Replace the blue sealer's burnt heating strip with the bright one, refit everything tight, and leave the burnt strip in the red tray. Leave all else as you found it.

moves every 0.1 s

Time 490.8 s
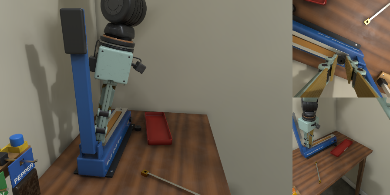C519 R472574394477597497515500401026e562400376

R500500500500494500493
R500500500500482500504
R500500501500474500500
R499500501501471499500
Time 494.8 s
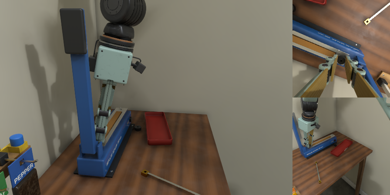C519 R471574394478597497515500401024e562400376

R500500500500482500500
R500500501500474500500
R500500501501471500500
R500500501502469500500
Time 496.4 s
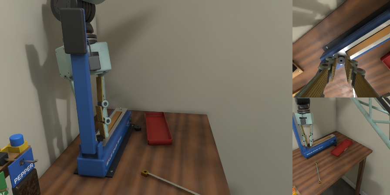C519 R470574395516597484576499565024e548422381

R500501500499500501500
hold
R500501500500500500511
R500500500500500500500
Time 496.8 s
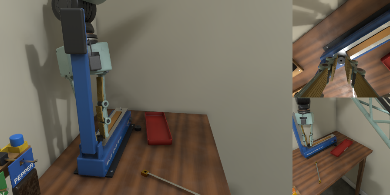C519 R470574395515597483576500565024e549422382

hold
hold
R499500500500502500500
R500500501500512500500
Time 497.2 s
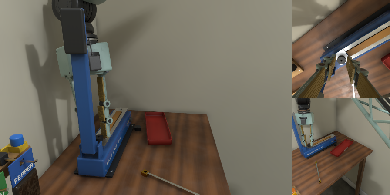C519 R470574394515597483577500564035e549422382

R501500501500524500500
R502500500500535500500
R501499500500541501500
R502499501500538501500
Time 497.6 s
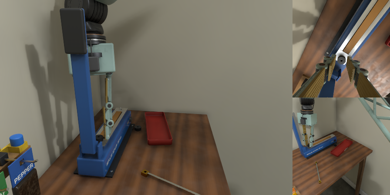C519 R470574395505597478598500521035e553417384

R502499501500530500485
R500500500500516500500
hold
R500500500500500500500
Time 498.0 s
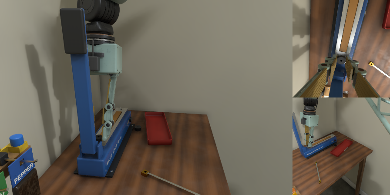C519 R470574395498597478600500492028e555413385

hold
hold
R500500500500498500495
R499500500500488500500
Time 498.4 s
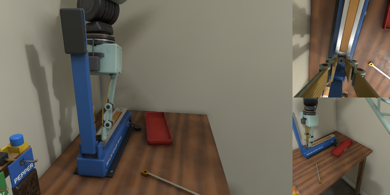C519 R470574395499597478600500496024e555413385

R499500500500476500500
R498500500500465500500
R498500500500459502500
R498500499499462502500
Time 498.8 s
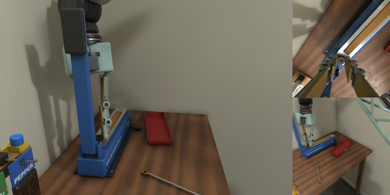C519 R470574395512597481588498548024e550420383

R499500499499471502500
R499499500500484501500
R500498500
R500496500
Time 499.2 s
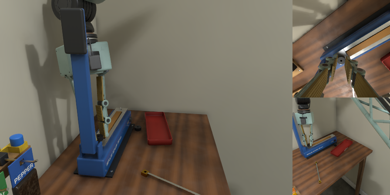C519 R470573395515597483576500565024e549422381

R500496500
hold
hold
hold
R500498500
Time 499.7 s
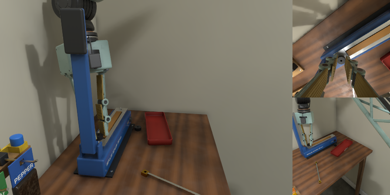C519 R470572395515597483576500565024e549421381

R500496500
R500494500
R502493500500501500500
R508492500500505500500
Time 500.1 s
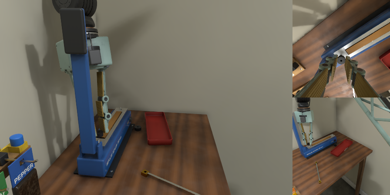C519 R470570395514598483577500564024e550419381

R515493500500510500500
R524499502501516500500
R531505504501522500500
R533513506500526501500
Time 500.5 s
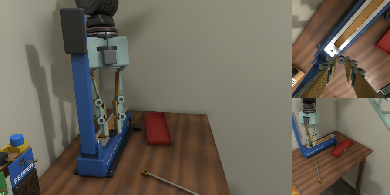C519 R482571396508598481592500539024e557410383

R533519509500527500500
R531524511500527499500
R529526512499527499500
R524525510499523499500
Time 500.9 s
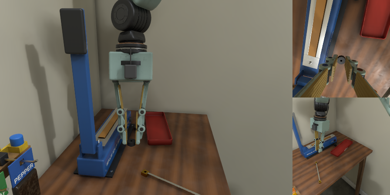C519 R495581401499598479600501498024e563406390

R519523508499517499500
R512519505500511499500
R506515503500506499500
R502511501
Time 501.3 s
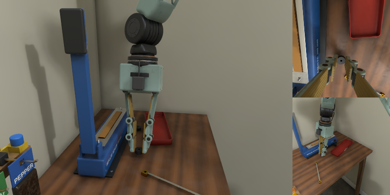C519 R499589403497597478599500483024e563408395

R501510500
R500507500
R500504500500500501516
hold
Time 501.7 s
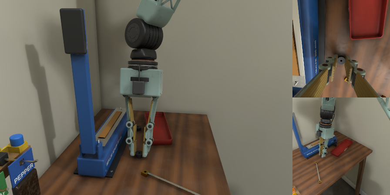C519 R500592403496597478599500484026e561410395

hold
hold
hold
hold
R500498500
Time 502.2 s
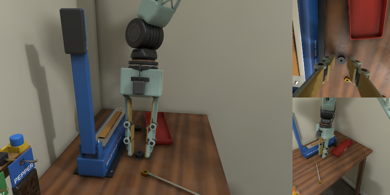C519 R500592403496597478599500484040e561410395

R500494500
R500490500
R499487500501500499524
R498483504503500499500
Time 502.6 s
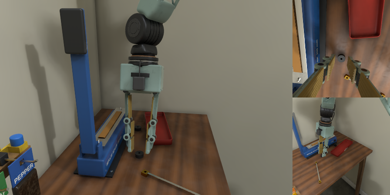C519 R500589403496597478599500483040e563408394

R496478508506499499500
R493473515510499498500
R488472520513499498500
R482474524516499497500
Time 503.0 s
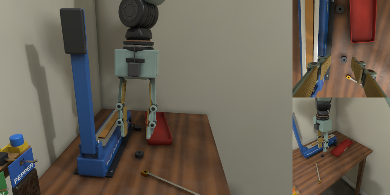C519 R497579407498599489599500484064e566401389

R476480526518499497500
R467488526519499497500
R464495525519499497500
R465501522518499498500
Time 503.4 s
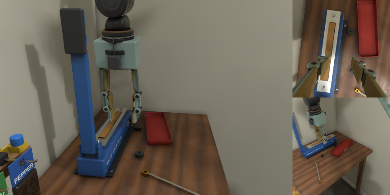C519 R484571420503599515599499486064e561404381

R472504518515499499500
R481508512511499499500
R489512506507500500500
R496513503
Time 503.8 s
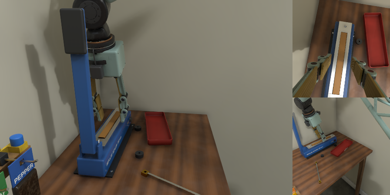C519 R475573425505596528599499487064e554412377

R499510501
R500508500501499501500
R500505499
hold
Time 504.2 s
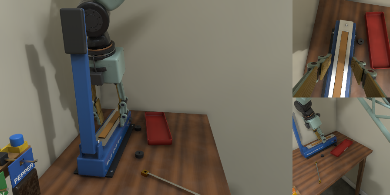C519 R475577425504595531599500487064e552414377

hold
hold
R500500500500500500475
hold
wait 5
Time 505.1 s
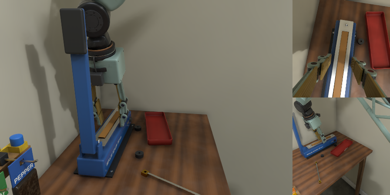C519 R475577425504595531599500487064e552414377

hold
hold
hold
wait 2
R500499500500500500490
